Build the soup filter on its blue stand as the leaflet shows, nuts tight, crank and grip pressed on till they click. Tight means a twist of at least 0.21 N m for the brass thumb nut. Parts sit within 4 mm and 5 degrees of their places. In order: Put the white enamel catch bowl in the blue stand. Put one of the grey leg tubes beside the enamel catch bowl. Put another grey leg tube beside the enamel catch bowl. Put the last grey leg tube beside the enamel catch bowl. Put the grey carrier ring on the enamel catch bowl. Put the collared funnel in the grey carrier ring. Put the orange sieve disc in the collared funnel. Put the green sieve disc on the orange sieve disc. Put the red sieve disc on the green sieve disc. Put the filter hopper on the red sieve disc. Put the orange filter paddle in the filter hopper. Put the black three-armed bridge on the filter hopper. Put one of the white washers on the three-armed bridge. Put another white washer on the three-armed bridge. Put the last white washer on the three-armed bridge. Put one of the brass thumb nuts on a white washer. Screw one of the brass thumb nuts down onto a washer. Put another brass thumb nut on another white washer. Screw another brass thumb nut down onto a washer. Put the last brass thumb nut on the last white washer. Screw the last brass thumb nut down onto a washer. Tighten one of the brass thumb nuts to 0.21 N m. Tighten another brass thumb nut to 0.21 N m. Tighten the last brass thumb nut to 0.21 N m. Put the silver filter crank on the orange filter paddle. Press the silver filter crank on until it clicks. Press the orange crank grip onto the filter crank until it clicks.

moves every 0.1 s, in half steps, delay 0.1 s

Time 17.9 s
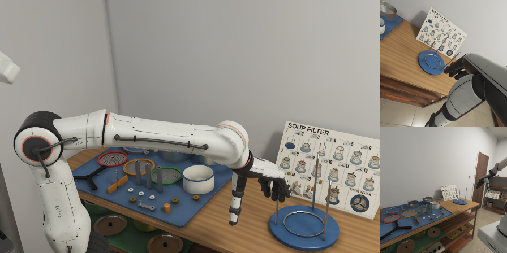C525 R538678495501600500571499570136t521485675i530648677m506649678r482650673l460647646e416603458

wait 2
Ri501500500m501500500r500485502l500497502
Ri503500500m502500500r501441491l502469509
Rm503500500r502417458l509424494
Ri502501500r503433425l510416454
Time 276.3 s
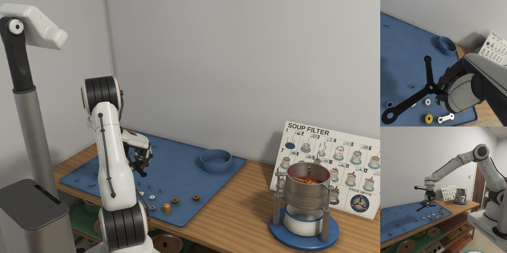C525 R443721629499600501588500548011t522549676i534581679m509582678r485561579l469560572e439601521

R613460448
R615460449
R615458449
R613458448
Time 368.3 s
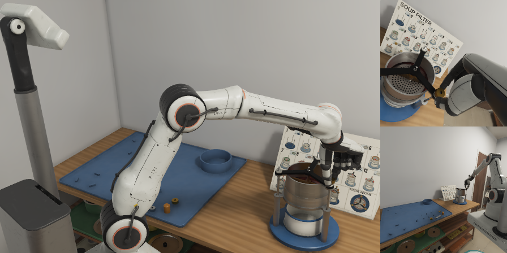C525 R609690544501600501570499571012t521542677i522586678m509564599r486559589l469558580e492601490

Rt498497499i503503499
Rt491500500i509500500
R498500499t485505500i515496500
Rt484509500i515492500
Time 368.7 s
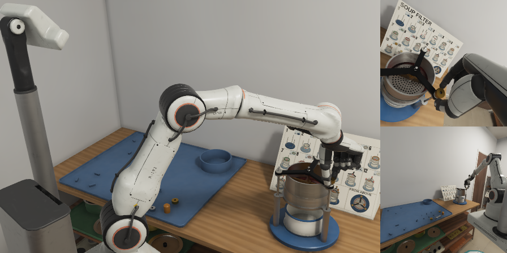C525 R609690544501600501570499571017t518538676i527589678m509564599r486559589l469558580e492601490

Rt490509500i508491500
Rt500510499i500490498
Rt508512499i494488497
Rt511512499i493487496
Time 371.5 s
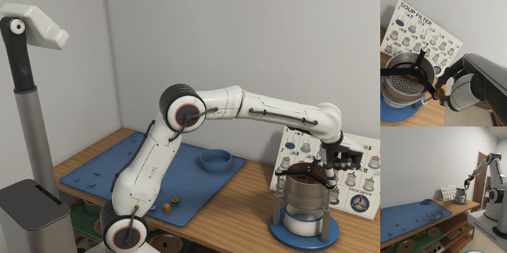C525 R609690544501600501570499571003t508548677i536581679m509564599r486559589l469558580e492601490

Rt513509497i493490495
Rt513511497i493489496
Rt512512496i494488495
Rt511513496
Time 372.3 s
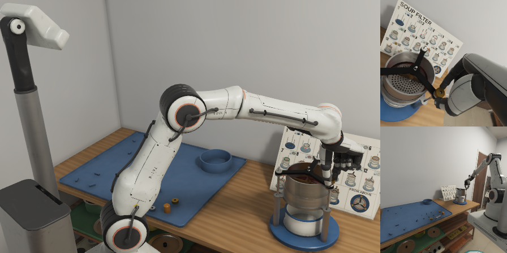C525 R609690544501600501570499571014t521540677i522588678m509564599r486559589l469558580e492601490

Rt489501500i510499500
Rt484506500i515495500
Rt485509500i514491500
Rt493509500i507491500
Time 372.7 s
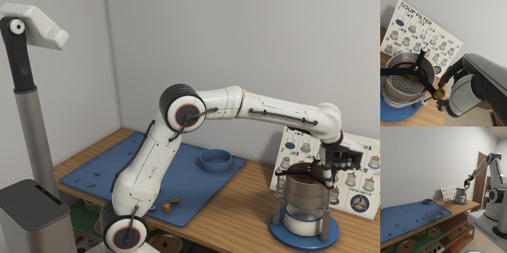C525 R609690544501600501570499571014t510540677i534587678m509564599r486559589l469558580e492601490

Rt502511499i498490498
Rt509512499i493488497
Rt510512499i493487496
Rt511507500i495490497
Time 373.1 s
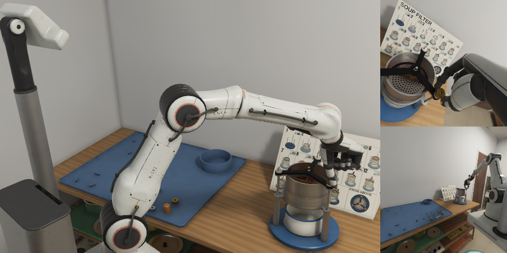C525 R609690545501600501570499571000t505551676i538579678m509564599r486559589l469558580e492601490

Rt511507499i494491496
Rt512506498i493491495
Rt513507497i493491495
Rt514509497i493490495
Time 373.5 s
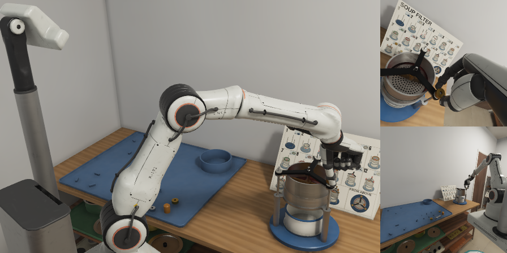C525 R609690545501600501570499571004t508547677i534581678m509564599r486559589l469558580e492601490

Rt514510497i493489496
Rt513512496i494488495
Rt511513496i496487495
hold
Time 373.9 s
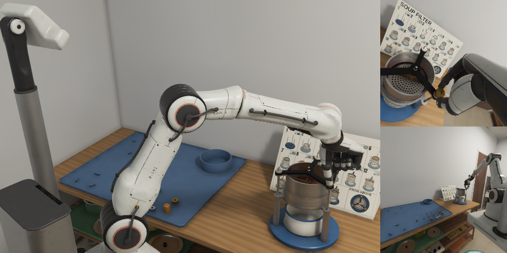C525 R609690544501600501570499571010t518543676i525585678m509564599r486559589l469558580e492601490

Rt502497500i498502500
Rt500495500i499504500
Rt498495500i501504500
Rt493499500i508501500
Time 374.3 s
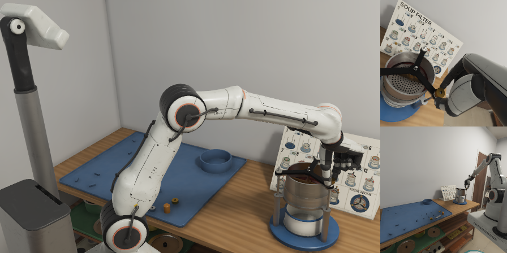C525 R609690544501600501570499571014t521540676i522588678m509564599r486559589l469558580e492601490

Rt486504500i514497500
Rt484508500i516492500
Rt489509500i510491500
Rt498510499i501490498
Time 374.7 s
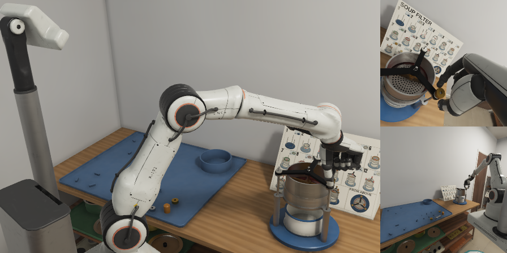C525 R609690544501600501570499571011t507542677i537586678m509564599r486559589l469558580e492601490

Rt507512499i495488497
Rt511513498i493487496
Rt511507500i494490497
Rt511507499i494491496
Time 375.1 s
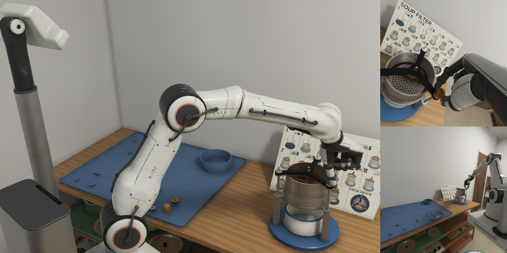C525 R609690544501600501570499571000t505551676i539579678m509564599r486559589l469558580e492601490

Rt512507499i494491496
Rt513507498i493491495
Rt513508497i492490495
Rt514509497i492489495
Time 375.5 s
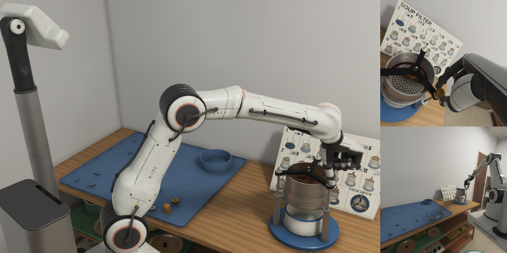C525 R609690544501600501570499571005t509547677i534583678m509564599r486559589l469558580e492601490

Rt513510496i493488495
Rt512512496i495487495
Ri498487496
Rt502499500i498501500
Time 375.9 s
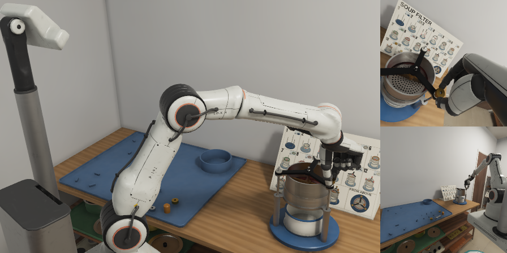C525 R609690544501600501570499571011t520543676i523585678m509564599r486559589l469558580e492601490

Rt500496500i499504500
Rt499495500i500504500
Rt495497500i505502500
Rt488502500i512499500
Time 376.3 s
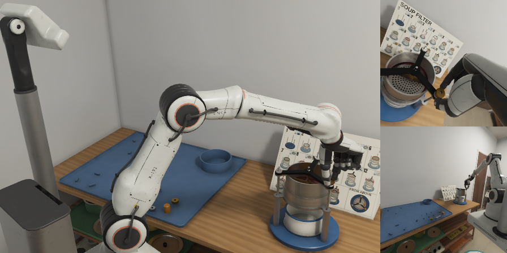C525 R609690544501600501570499571016t521539676i522589678m509564599r486559589l469558580e492601490

Rt484507500i516494500
Rt486509500i514492500
Rt494509500i505491499
Rt504511499i497489497
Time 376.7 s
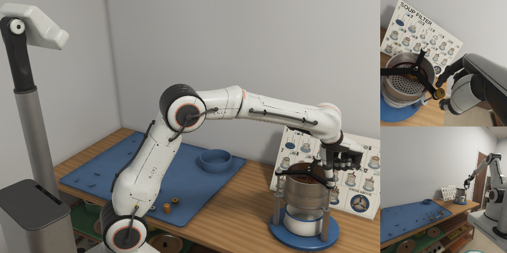C525 R609690544501600501570499571007t503545677i541583678m509564599r486559589l469558580e492601490

Rt510513498i493487496
Rt512508499
Ri494490497
Rt511506499i493491496
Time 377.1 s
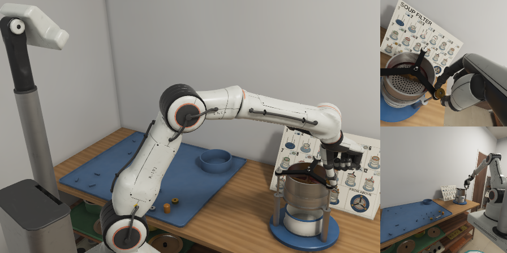C525 R609690544501600501570499571000t506550676i539579678m509564599r486559589l469558580e492601490

Rt511507498i492490496
Rt512508497i492490495
Rt513509497i493490495
Rt513511496i494489495
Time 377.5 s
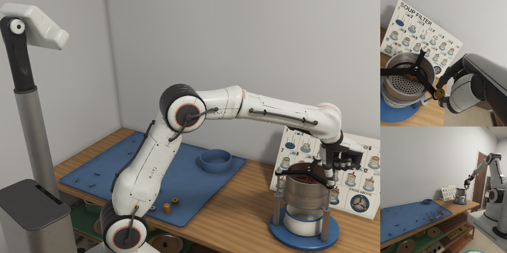C525 R609690545501600501570499571007t512545677i531583678m509564599r486559589l469558580e492601490

R496498498t512512496i495488495
Rt510513496i496487496
Rt503499500i496500500
Rt501497500i499503500
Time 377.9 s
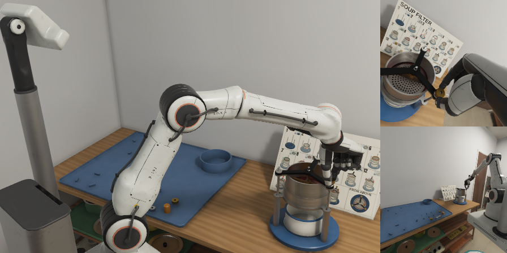C525 R609690544501600501570499571011t521542676i522586678m509564598r486559589l469558580e492601490

Rt500495500i500504500
Rt497497500i503503500
Rt491500500i509500500
Rt485505500i515495500
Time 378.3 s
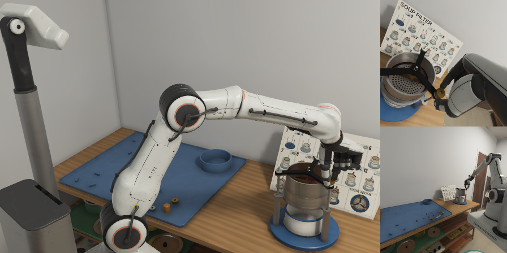C525 R609690544501600501570499571017t519538677i524590678m509564599r486559589l469558580e492601490

Rt484509500i515492500
Rt491509499i509492499
Rt501510499i500490498
Rt508512499i494488497
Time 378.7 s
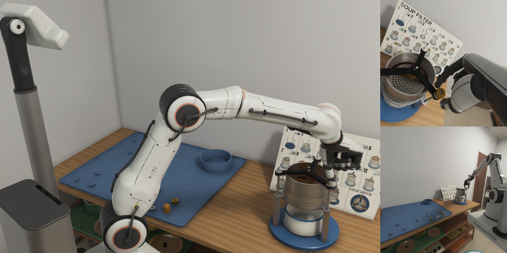C525 R609690544501600501570499571004t502547676i541581678m509564599r486559589l469558580e492601490

Rt510512499i492487496
Rt511507500i494491497
hold
Rt512507498i494491496
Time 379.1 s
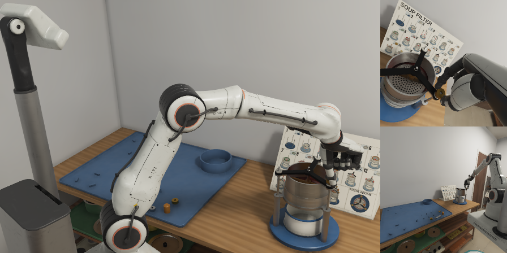C525 R609690545501600501570499571001t506550677i537579678m509564599r486559589l469558580e492601490

Rt512508497i493491495
Rt513508497i492490495
Rt513510497i493489495
Rt513511497i494488496
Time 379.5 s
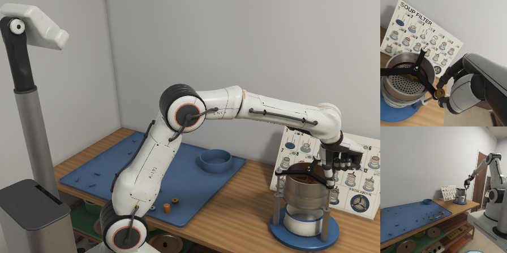C525 R609690545501600501570499571007t511546676i532583678m509564599r486559589l469558580e492601490

Rt511513496i495487495
Rt510514496i498487496
Rt503498499i498501499
Rt501495500i500504500
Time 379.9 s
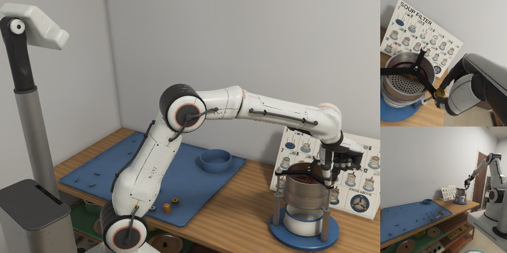C525 R609690544501600501570499571011t521543677i522586678m509564599r486559589l469558580e492601490

Rt499496500i501504500
Rt493498500i506502500
Rt486503500i512497500
Rt483507500i515493500
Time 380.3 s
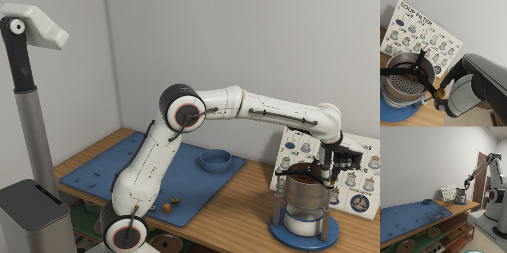C525 R609690544501600501570499571017t519538677i525590678m509564599r486559589l469558580e492601490

Rt488509500i512491500
R498498499t497510500i504491499
Rt505512499i496489497
Rt510513498i493487496
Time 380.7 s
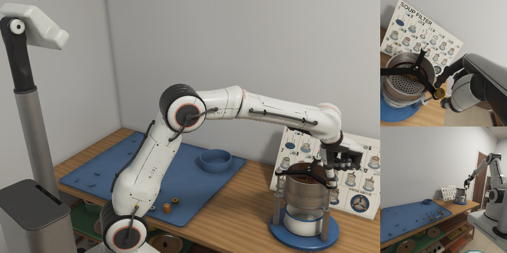C525 R609690544501600501570499571003t503548677i541580678m509564599r486559589l469558580e492601490

Rt511507499i494490497
Rt511506499i494491497
Rt512507499i494491496
Rt512508498i493491495
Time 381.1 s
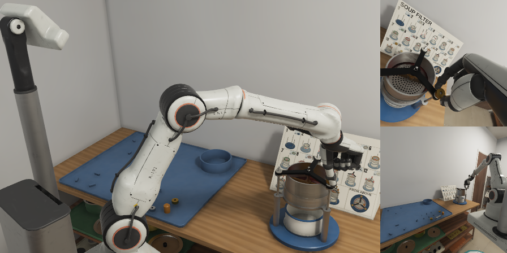C525 R609690545501600501570499571002t507549677i536579678m509564599r486559589l469558580e492601490

Rt513509497i493491495
Rt514509497i493490495
Rt514511497i494489496
Rt513512496i495488495
